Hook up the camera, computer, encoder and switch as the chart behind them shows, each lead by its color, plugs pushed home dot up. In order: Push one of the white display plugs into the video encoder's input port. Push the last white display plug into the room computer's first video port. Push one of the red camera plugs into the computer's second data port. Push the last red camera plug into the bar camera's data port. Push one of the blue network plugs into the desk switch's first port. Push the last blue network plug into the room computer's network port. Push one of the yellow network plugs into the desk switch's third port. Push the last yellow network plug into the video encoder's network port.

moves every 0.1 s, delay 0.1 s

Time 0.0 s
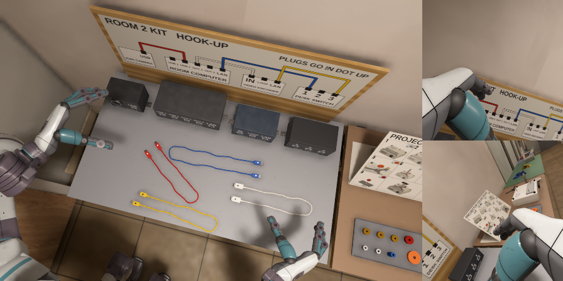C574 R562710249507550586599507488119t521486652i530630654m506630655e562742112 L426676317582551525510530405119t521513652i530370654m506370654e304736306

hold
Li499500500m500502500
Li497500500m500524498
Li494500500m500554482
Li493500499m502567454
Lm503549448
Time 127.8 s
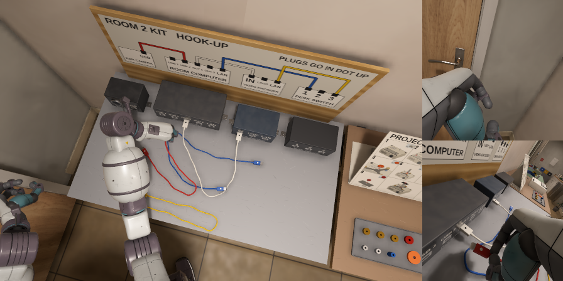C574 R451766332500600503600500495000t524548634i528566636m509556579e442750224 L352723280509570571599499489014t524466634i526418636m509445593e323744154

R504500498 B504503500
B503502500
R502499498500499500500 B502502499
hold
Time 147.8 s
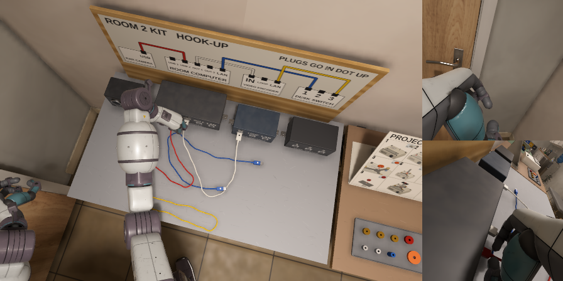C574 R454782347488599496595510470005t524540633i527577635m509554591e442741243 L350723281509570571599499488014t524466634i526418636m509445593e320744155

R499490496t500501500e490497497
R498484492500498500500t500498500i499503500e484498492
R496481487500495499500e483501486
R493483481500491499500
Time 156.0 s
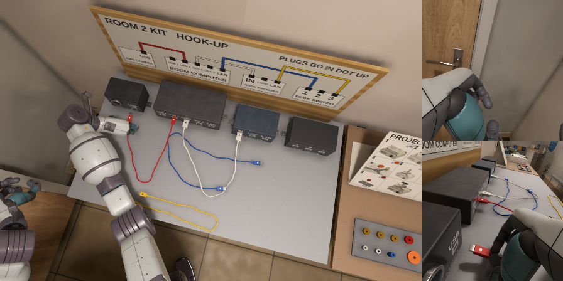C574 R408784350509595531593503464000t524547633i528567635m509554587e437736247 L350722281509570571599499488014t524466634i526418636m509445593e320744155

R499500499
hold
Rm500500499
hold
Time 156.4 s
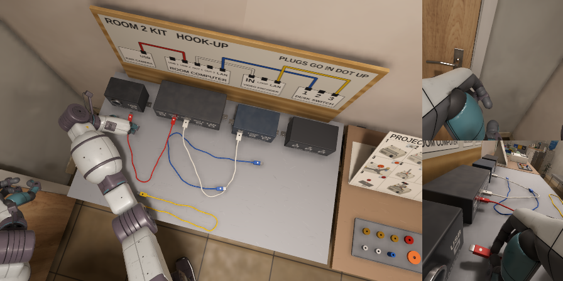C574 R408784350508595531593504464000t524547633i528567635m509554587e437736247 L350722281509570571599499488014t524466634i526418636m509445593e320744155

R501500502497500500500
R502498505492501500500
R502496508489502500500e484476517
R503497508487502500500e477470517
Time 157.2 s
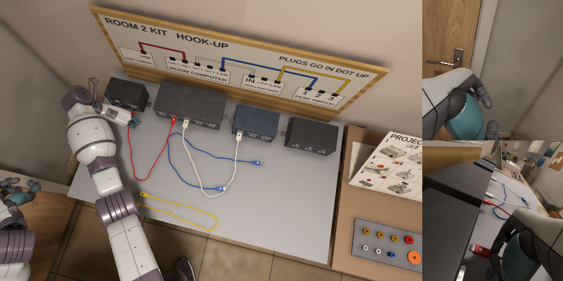C574 R408783353509599505592494462000t524547633i528567635m509554586e427720258 L350723281509570571599499488014t524466634i526418636m509445593e320745155

R502500504e503493507
R501500502
Rm500501499
hold
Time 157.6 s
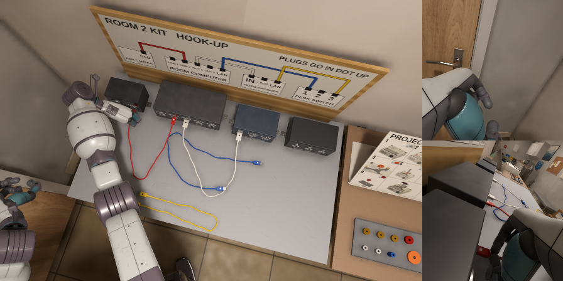C574 R409783354509600503592493462000t524547633i528567635m509555586e427715262 L350722281509570571599499488014t524466634i526418636m509445593e320744155

hold
R498500497500500501500
R497499495501500502500
hold
R499499501
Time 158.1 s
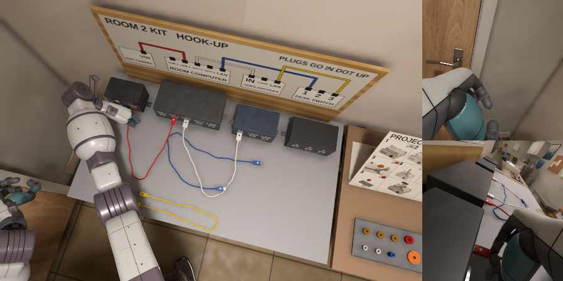C574 R408783353507600503592494462000t524547633i528567635m509555585e427717261 L350723281509570571599499488014t524466634i526418636m509445593e320744155

R500500502
hold
hold
hold
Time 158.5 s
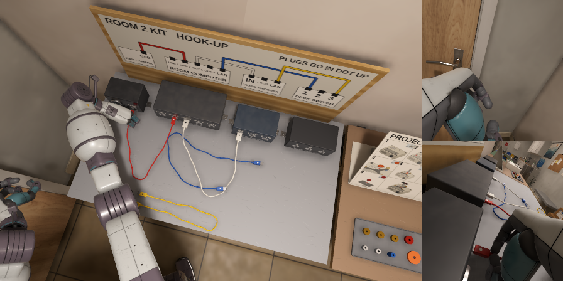C574 R408783354507600503592495462000t524547633i528567635m509555585e427717260 L350723281509570571599499488014t524466634i526418636m509445593e320744155

hold
hold
R501500502500499500500
R501500503500498500500
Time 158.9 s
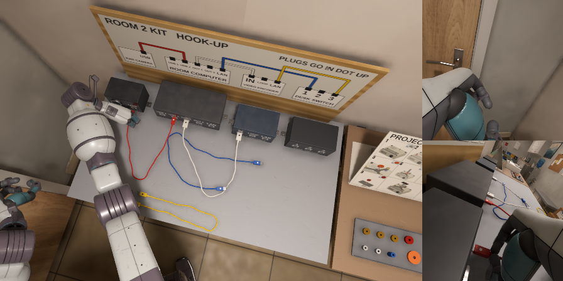C574 R408783354507600503592495462000t524547633i528567635m509555585e427717261 L350722281509570571599499488014t524466634i526418636m509445593e320744155

R501500504e506501504
R501500504e507499506
R502501505e506496507
R501499506e505494506
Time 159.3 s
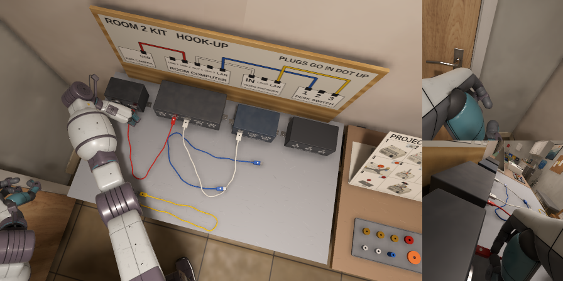C574 R408783355507600503593495464000t524547633i528567635m509555585e429717262 L350723281509570571599499488014t524466634i526418636m509445593e320745155

Re503496504
hold
hold
Rm500499501
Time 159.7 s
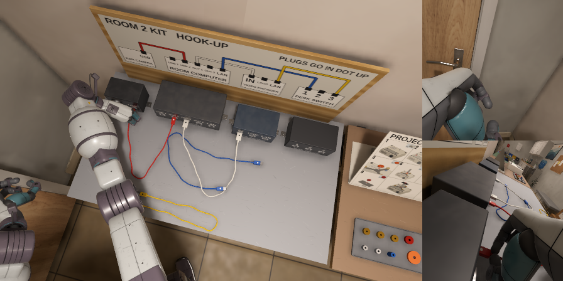C574 R408783356507600504593495463000t523547633i528568635m509555585e430716264 L350722281509570571599499488014t524466634i526418636m509445593e320745155

R501501502
R501501503500499500500m500500502
R502500505m500500501e505496504
R502500506500499500500e506495506
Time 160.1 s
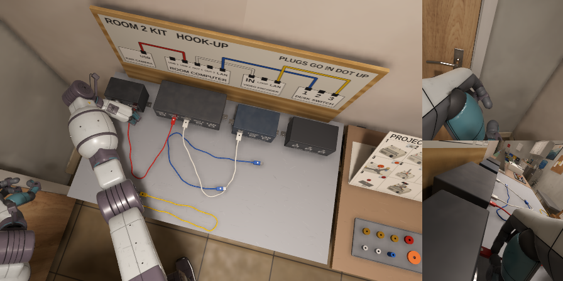C574 R408783356507600504593495464000t523547633i527568635m509554587e430716264 L350722281509570571599499488014t524466634i526418636m509445593e320745155

R503500508e506494507
R503502507e505494507
R503501507t502504499i501495498e504493507
Re503493505
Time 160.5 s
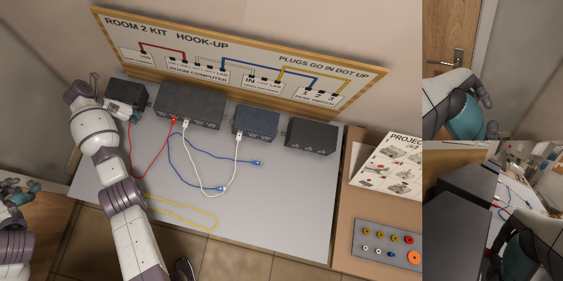C574 R409783358507600504593495465000t523548632i527568635m509554587e432715266 L350722281509570571599499488014t524466634i526418636m509445593e320745155

Rt502505498i501494497m500500499
hold
Rt502506497i501493496m500500498
hold
R502501504t503507497i502491496m500500498
R502501503
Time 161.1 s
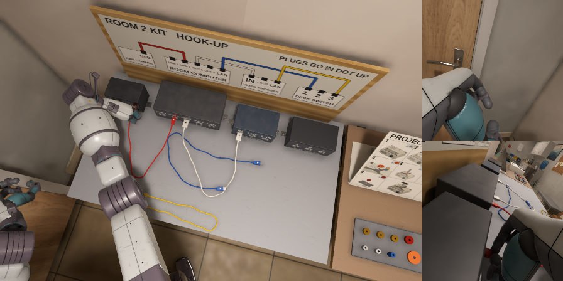C574 R409782358507600504593495464000t523548632i527568635m509554585e432714267 L350722281509570571599499488014t524466634i526418636m509445593e320745155

R502501502t503508496i502491495m500501498
R501501501
R501501501t503509495i502490494m500500498
hold
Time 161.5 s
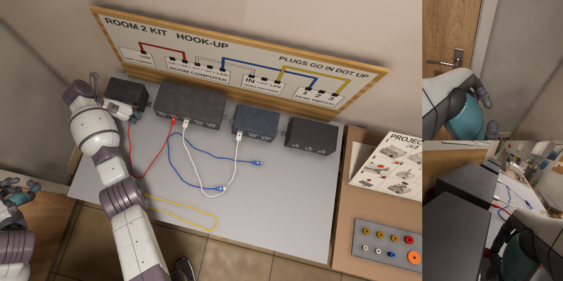C574 R409783357507600504593495464000t523548633i528568635m509555583e432715266 L350722281509570571599499488014t524466634i526418636m509445593e320745155

Rt503510495i502489494m500500498
hold
R500500501t502512494i501488493m500501498
hold
R500501501
Rt503513493i503487492m500500499
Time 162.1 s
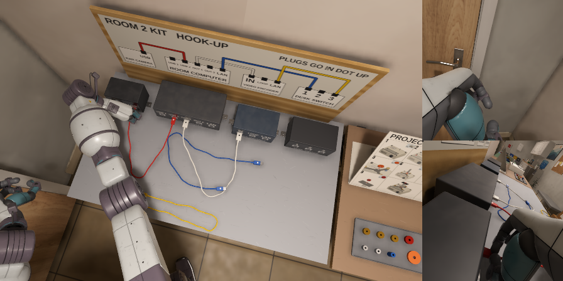C574 R409782357507600504593495464000t523548633i528567635m509556580e432715266 L350722281509570571599499488014t524466634i526418636m509445593e320745155

hold
R500500500
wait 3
Rt503512494i503487493m500500499
Rt503508496i502492495m500499502
Rt501500499i500501498m500499508
Rt501494501i499507500m500500510
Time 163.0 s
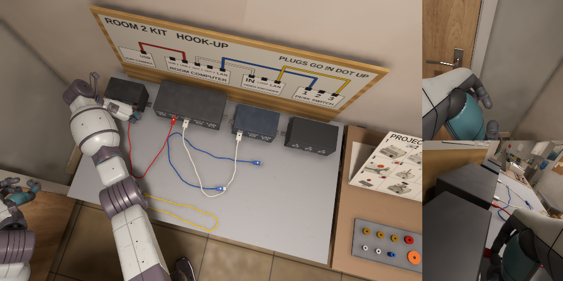C574 R409782357507600504593495464000t523548633i528567635m509555580e432715266 L350723281509570571599499488014t524466634i526418636m509445593e320745155

Rt501493501i499508500m500501509
Rt501492501i499508501m500500503
Rt500496500i499503500m500500503
Rt500499500m500499503
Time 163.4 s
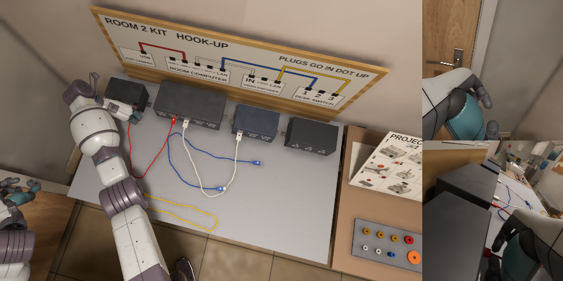C574 R409783357507600504593495465003t524542633i527575635m509555590e432715266 L350722281509570571599499488014t524466634i526418636m509445593e320745155

R500498500i500499500
R500493498t500501500e490505489
R500487496501499500500t500499500i500501500e481509480
R499481490502497500500t500495500i499505500e476516469
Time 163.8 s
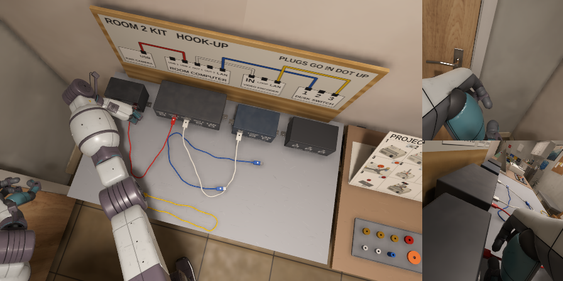C574 R409781357506600504594495465004t524541633i526576635m509554593e429717262 L350723281509570571599499488014t524466634i526418636m509445593e320745155

R501476487503494500500t500493500i499506500e479522463
R502476483505491499500
R504478481507487499500e504539460
R503478480508485500500t500499500i500501500e517542463
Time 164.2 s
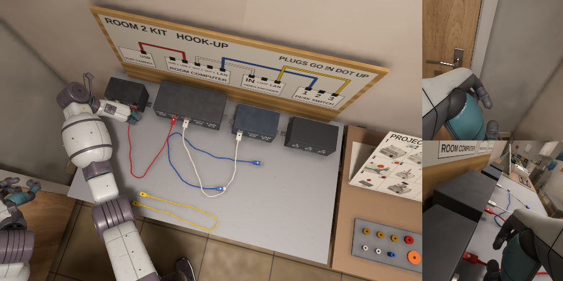C574 R409771352505599510597498475013t524534633i526581635m509554593e424729246 L350723281509570571599499488014t524466634i526418636m509445593e320745155

R503479480509484500500e526540468
R502480480509484500500e531536473
R502479480508483500500e536532478
R503479480508483500500e540528483
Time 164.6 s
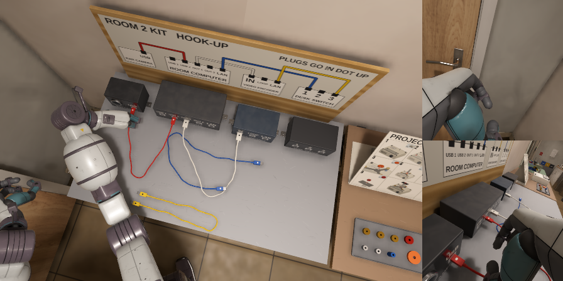C574 R411762345500597524600501497014t524534633i526582635m509554593e437744234 L350722281509570571599499488014t524466634i526418636m509445593e320745155

R503480481508483501500e544525487
R503481481508483501500e545522490
R503481481508483501500e540519488
R503480481508484502500e534517484
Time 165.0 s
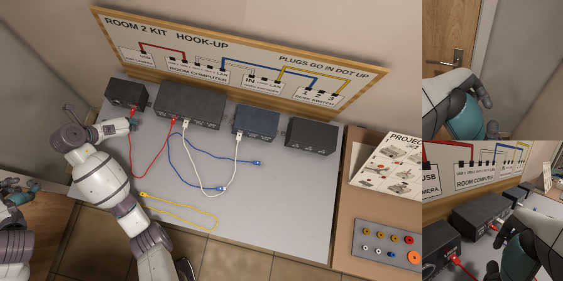C574 R412753338492593535598500522014t524534633i526582635m509554593e455754229 L350723281509570571599499488014t524466634i526418636m509445593e320745155

R504479481507484504500e530514483
R505480482506484505500
R505480483506484506500
R506480483506484506500
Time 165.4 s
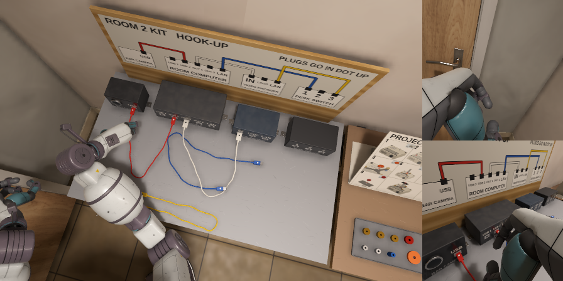C574 R414744331478588541590502544014t524534633i526582635m509554593e467759222 L350722281509570571599499488014t524466634i526418636m509445593e320744155

R505480483506483506500
R505480483506483506500e533508487
R505480484506484507500e541505494
R506480484506484507500e549501500
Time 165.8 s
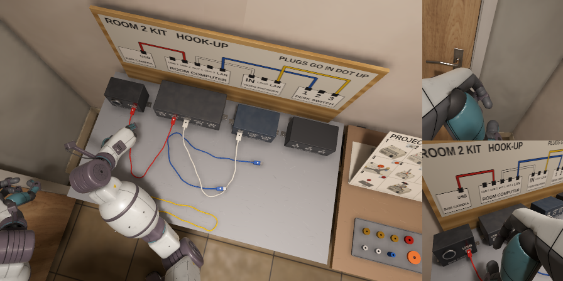C574 R415736324462583542578504562014t524534633i526582635m509554593e476762217 L350723281509570571599499488014t524466634i526418636m509445593e320744155

R506480484506484507500e546500498
R506481484506484506500
R505482486505485506500
R503484488504487506500
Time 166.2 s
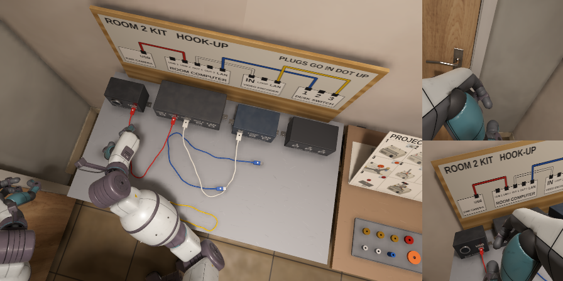C574 R417727318446574539562504579014t524534633i526582635m509554593e494763216 L350723281509570571599499488014t524466634i526418636m509445593e320745155

R502489491503490504500
R501495495502495502500
R501498499501498501500
hold
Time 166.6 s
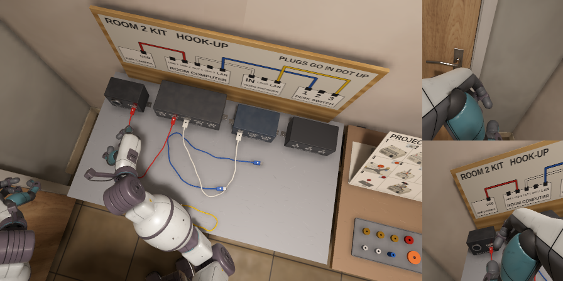C574 R418722313436569534549503587014t524534633i526582635m509554593e502762213 L350722281509570571599499488014t524466634i526418636m509445593e320745155

hold
hold
hold
B500499498
B499497492
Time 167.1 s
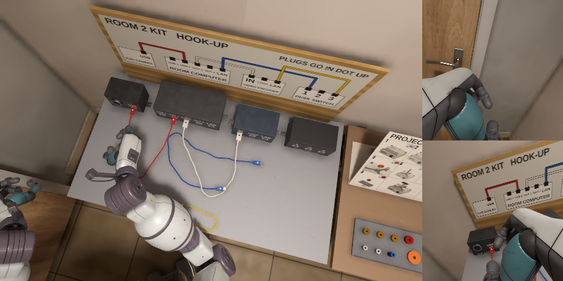C574 R418722314436569534549503587014t524534633i526582635m509554593e503762213 L350722281509570571599499488014t524466634i526418636m509445593e320745156

B498495483
B497492474
B496489465
B495486457
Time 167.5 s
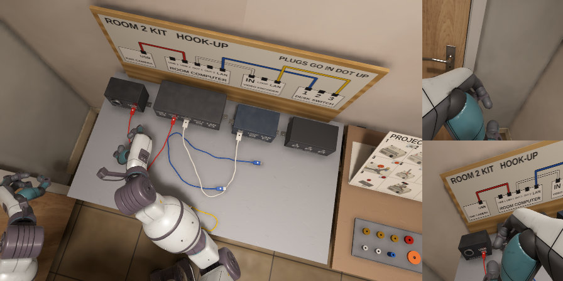C574 R429722315438569537554503584014t524534633i526582635m509554593e507762211 L360723286513570570598499483014t524466634i526418636m509445593e322745161

B494484449
B492482442
B491481435
B491479430
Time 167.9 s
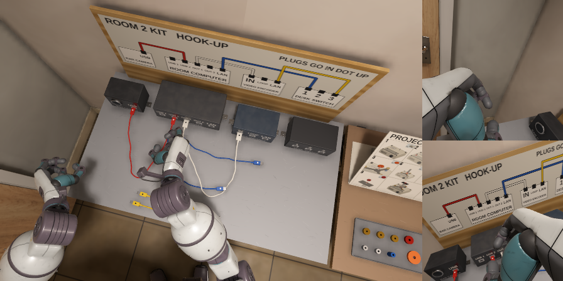C574 R462722315444569546566503575014t524534633i526582635m509554593e522762200 L389723297524570567595499468014t524466634i526418636m509445593e332745178

B491477425
B490476422
B489475419
B489475417
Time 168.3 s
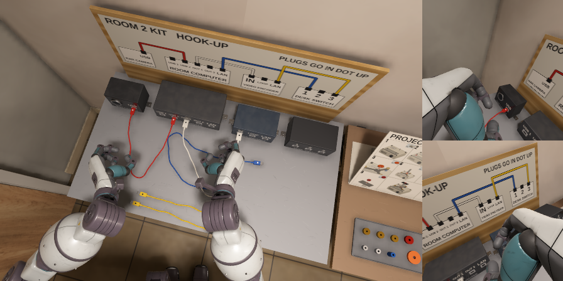C574 R507722306456569557581504558014t524534633i526582635m509554593e540762181 L432723305538570560585499447014t524466634i526418636m509445593e349745201

B489474416
B488474416
B488475417
B489476419
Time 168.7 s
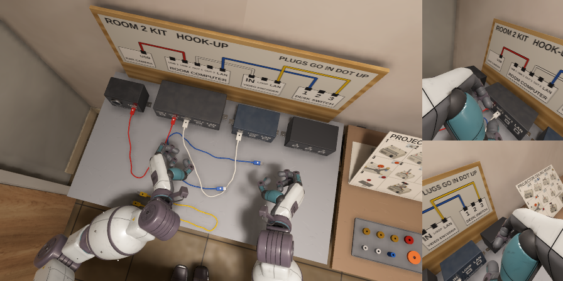C574 R554722284471569566593504537014t524534633i526582635m509554593e555762156 L481723301551570549570499428014t524466634i526418636m509445593e375745221

B490477422
B491478426
B491479431
B492480437
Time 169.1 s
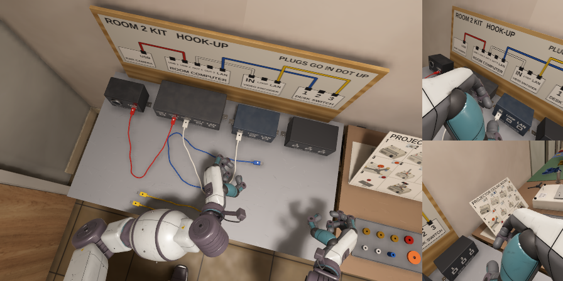C574 R594722250489569572599504512014t524534633i526582635m509554593e564762122 L528723286562570535550500413014t524466634i526418636m509445593e409745235

B493482444
B494485451
B495488459
B496490467
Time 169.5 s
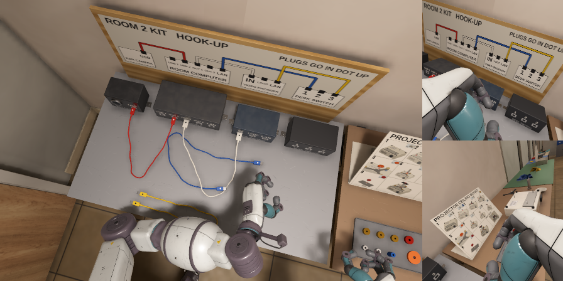C574 R614722226499569573600504497014t524534633i526582635m509554593e565762104 L554722271567570525536500407014t524466634i526418636m509445593e429745239

B497493476
B498495485
hold
hold
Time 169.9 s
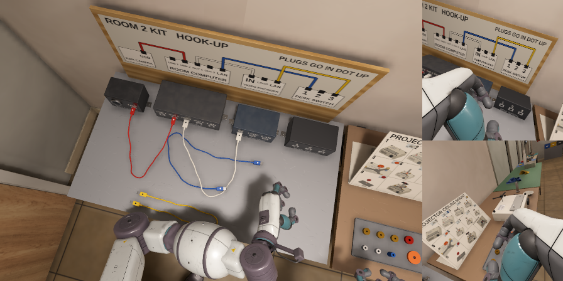C574 R620722217503569572600504492014t524534633i526582635m509554593e565762098 L562722265568570522531500405014t524466634i526418636m509445593e435745239

hold
hold
hold
hold
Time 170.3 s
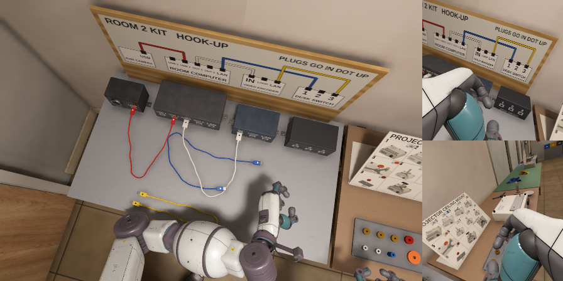C574 R619722218503569572600503492014t524534633i526582635m509554593e565762098 L561723266568570522531499405014t524466634i526418636m509445593e435745239

L496507506500501500500
L492516514500503500500
L487526523500505501500
L484531528500506501500e454487503
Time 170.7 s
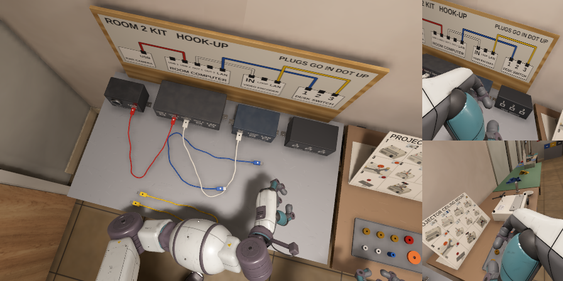C574 R620722218503569572600503492014t524534633i526582635m509554593e565762098 L560727269568570520529499404014t524466634i526418636m509445593e430744239

L482535531500507500500e450483504
L482535532499507500500e452482503
L481537532499507501500e457482502
L482535532500507500500e462481503
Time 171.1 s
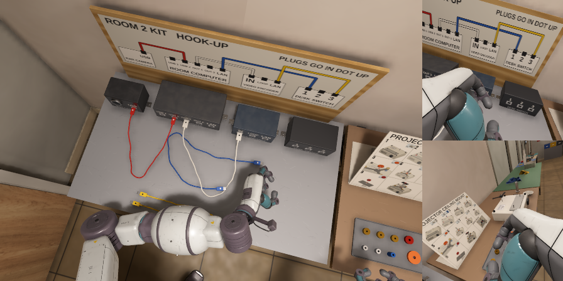C574 R619722218503569572600503492014t524534633i526582635m509554593e565762098 L551743283569571512518499402014t524466634i526418636m509445593e407736241

L482537532500507500500e466481503
L481536532500507501500e471481503
L481535533500506501500e476481504
L481537532500506501500e480483504
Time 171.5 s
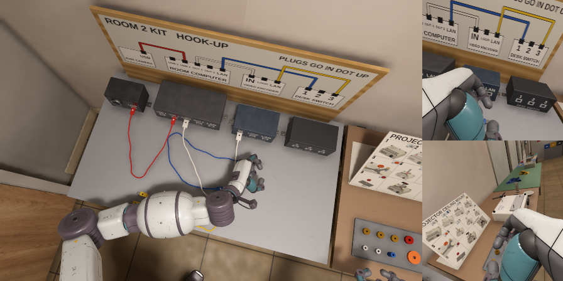C574 R619722218503569572600503492014t524534633i526582635m509554593e565762098 L544759297569572505508499400014t524466634i526418636m509445593e395728242

L482537531500507500500e484485505
L483534530500506500500e488487506
L486528526500505501500e493489506
L489520520500504501500
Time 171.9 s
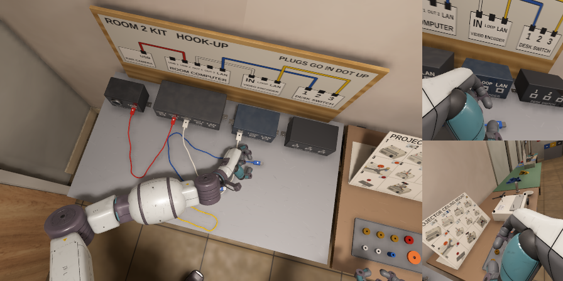C574 R619722218503569572600503492014t524534633i526582635m509554593e565763098 L537773308569573499500499400014t524466634i526418636m509445593e390723244

L494510511
hold
hold
hold
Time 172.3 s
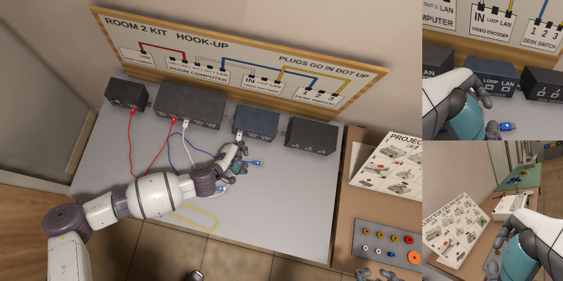C574 R619722218503569572600503492014t524534633i526582635m509554593e565762098 L535776311568573498498499400014t524466634i526418636m509445593e389721245

L506505500
L511511500500500499500
L517517500
L520519500
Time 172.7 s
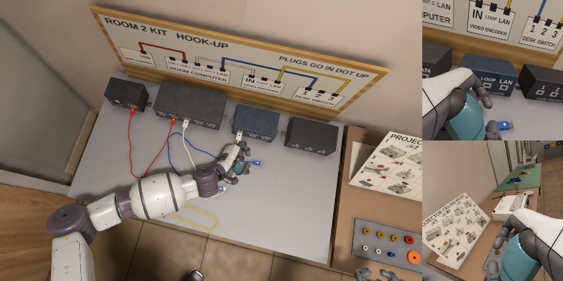C574 R619722218503569572600503492014t524534633i526582635m509554593e565762098 L539780311569572497497499400014t524466634i526418636m509445593e394726244

L519519500500499499500
L515518500
L510517500e513511496
L506515500501500500500e509507497
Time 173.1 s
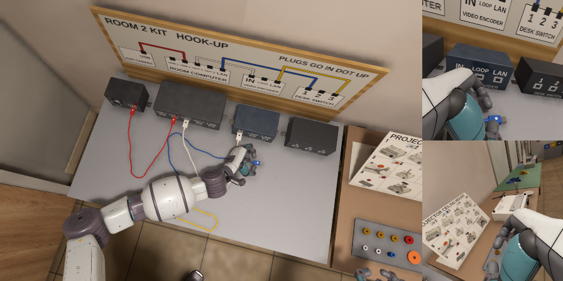C574 R620722218503569572600503492014t524534633i526582635m509554593e565762098 L546787311570572498498498400014t524466634i526418636m509445593e400731242

L503512500
L502510500
hold
L500503500
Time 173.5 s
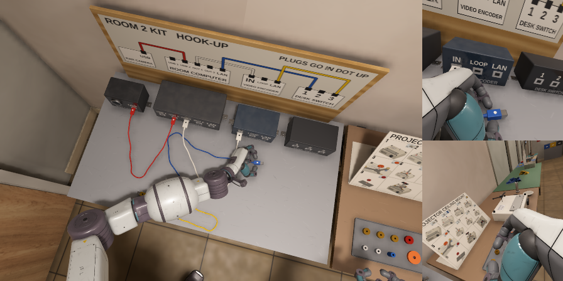C574 R619722218503569572600503492014t524534633i526582635m509554593e565762098 L547791311570572498498499400014t525466633i526418636m509446593e403734241

Lt500498500i500502500
Lt499495500i500505500
Li500505500
L500502500i500505500
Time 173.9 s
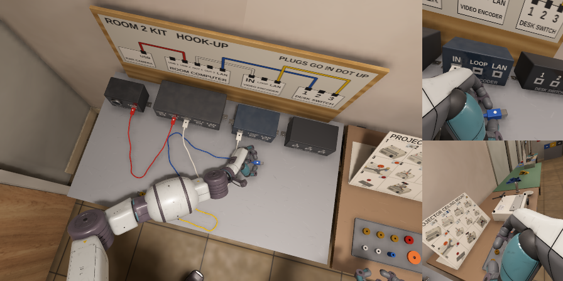C574 R619722218503569572600503492014t524534633i526582635m509554593e565762098 L547791311569572498498499400008t525463633i526422636m509446593e403734241

Lt499498500i501505500
Li501505500
Lt499498500i500502500
Lt499497500i500499500
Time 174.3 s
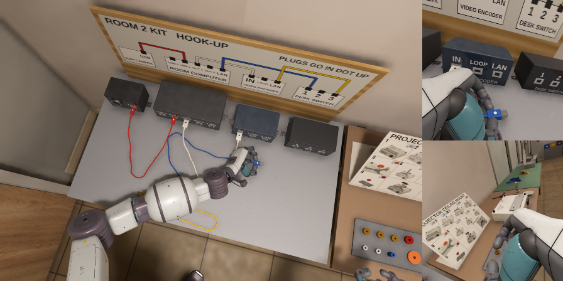C574 R619722218503569572600503492014t524534633i526582635m509554593e565762098 L547791311569572498498499400004t525461633i527427636m509446593e403734241

Lt500497498i501505497
Lt501488494i503514493m500500497
Lt502480489i504522487m500500496
Lt502477488i504523486
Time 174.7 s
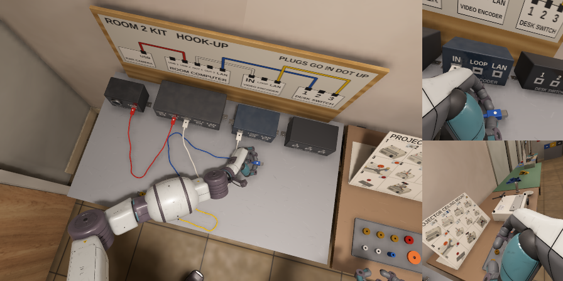C574 R619722218503569572600503492014t524534633i526582635m509554593e565762098 L547791311569572498498499400002t525459632i528428635m509445590e403734241

Lm500500496
Lm500500496
Lt503476487i504523485m500500496
Lm500500496
